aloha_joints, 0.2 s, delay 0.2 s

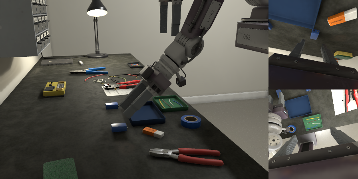R joints 11 14 116 0 49 -11, 371 -246 276, 0 0 -100, 0 -100 0, 110. L joints -41 70 87 65 -31 -29, 552 -80 67, 71 1 -71, -1 100 0, 54. Torso joints 742. Camera 666 584 344, -19 -93 -31, -98 20 -1
[-0.718, 1.230, 1.520, 1.132, -0.544, -0.511, 0.49, 0.184, 0.250, 2.033, 0.000, 0.860, -0.184, 1.00, 0.742]

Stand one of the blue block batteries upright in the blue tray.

[-0.692, 1.361, 1.369, 1.123, -0.523, -0.538, 0.49, 0.184, 0.249, 2.034, 0.000, 0.859, -0.184, 1.00, 0.742]
